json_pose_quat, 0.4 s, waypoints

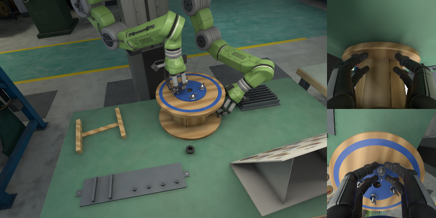R 323 -56 190, 0 0 -100, -100 1 0, 11, tips 19 -14 147, 18 13 146, -18 15 147, -18 -15 147. L 386 116 44, -27 -64 -72, 92 -39 -1, 60, tips 18 38 147, 18 -38 147, -18 -38 147, -18 38 147. Base. Camera 887 -326 660, -68 25 -68, 42 90 -9
{"right": {"position": [0.323, -0.056, 0.190], "rotation": [0.002, -0.704, 0.710, 0.001], "gripper": 0.011, "thumb": [0.019, -0.014, 0.147], "index": [0.018, 0.013, 0.146], "middle": [-0.018, 0.015, 0.147], "ring": [-0.018, -0.015, 0.147]}, "left": {"position": [0.386, 0.116, 0.044], "rotation": [0.204, 0.771, 0.515, -0.312], "gripper": 0.060, "thumb": [0.018, 0.038, 0.147], "index": [0.018, -0.038, 0.147], "middle": [-0.018, -0.038, 0.147], "ring": [-0.018, 0.038, 0.147]}, "base": [0.000, 0.000, 0.000]}

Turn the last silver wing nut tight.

{"right": {"position": [0.324, -0.056, 0.205], "gripper": 0.012, "thumb": [0.019, -0.014, 0.146], "index": [0.018, 0.014, 0.147], "middle": [-0.018, 0.014, 0.147], "ring": [-0.018, -0.014, 0.147]}, "left": {"position": [0.384, 0.116, 0.039], "rotation": [0.204, 0.771, 0.515, -0.314], "gripper": 0.059, "thumb": [0.019, 0.038, 0.147], "index": [0.018, -0.037, 0.147]}}
